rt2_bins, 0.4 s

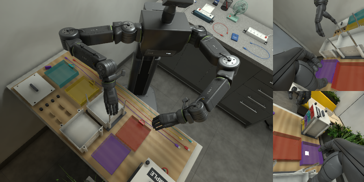R 462 -301 256, 0 -1 -100, 98 18 0, 81, tips 13 -7 104, 17 85 105, 3 88 105, -11 87 102, -23 85 88. L 571 -89 261, 0 -23 -97, -3 97 -23, 26, tips 13 -20 104, 17 -59 105, 3 -58 105, -10 -59 102, -23 -60 92. Base. Camera 821 -325 1010, -49 17 -85, 10 99 14

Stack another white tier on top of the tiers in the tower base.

0 162 92 120 124 144 179 124 128 141 128 128 116 128 128 115 128 128 115 128 128 116 130 128 128 128 128 128 128 173 128 128 128 128 128 128 128 128 128 128 128 128 128 128 128 128 128 128
